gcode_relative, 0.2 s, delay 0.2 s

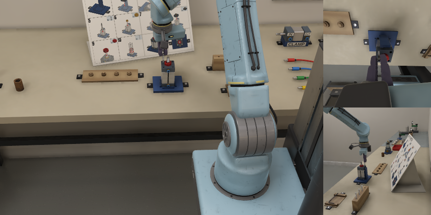R 258 -472 136, 0 0 -100, -97 -25 0, 7. Camera 323 706 901, -4 -75 -66, -100 5 1

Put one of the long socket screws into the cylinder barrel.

G91 G1 X-0.1 Y-0.2 Z-4.1 A0.0 B0.0 C0.0 S0.1
